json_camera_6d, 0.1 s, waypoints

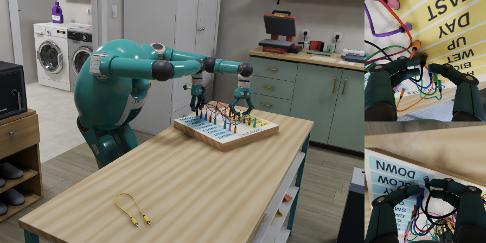R 77 -58 1938, 0 94 34, 48 -30 82, 18, tips 0 -18 130, 12 17 131, -12 17 130. L 301 -32 1910, -9 98 20, 98 4 21, 17, tips 0 18 130, 12 -17 131, -12 -17 131. Base. Camera 705, 6 -93 -35
{"right": {"position": [0.077, -0.058, 1.938], "rotation": [-0.877, -0.163, 0.452, 0.481, -0.304, 0.823], "gripper": 0.018, "thumb": [0.000, -0.018, 0.130], "index": [0.012, 0.017, 0.131], "middle": [-0.012, 0.017, 0.130]}, "left": {"position": [0.301, -0.032, 1.910], "rotation": [-0.197, -0.208, 0.958, 0.977, 0.043, 0.210], "gripper": 0.017, "thumb": [0.000, 0.018, 0.130], "index": [0.012, -0.017, 0.131], "middle": [-0.012, -0.017, 0.131]}, "base": [0.000, 0.000, 0.000]}

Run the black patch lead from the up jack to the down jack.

{"right": {"position": [0.078, -0.060, 1.937], "rotation": [-0.881, -0.206, 0.427, 0.471, -0.289, 0.833], "gripper": 0.018, "thumb": [0.000, -0.018, 0.130], "index": [0.012, 0.018, 0.131], "middle": [-0.012, 0.017, 0.130]}, "left": {"position": [0.302, -0.036, 1.911], "rotation": [-0.173, -0.347, 0.922, 0.983, -0.002, 0.184], "gripper": 0.018, "thumb": [0.000, 0.018, 0.130], "index": [0.012, -0.016, 0.130], "middle": [-0.012, -0.016, 0.131]}, "base": [0.000, 0.000, 0.000]}
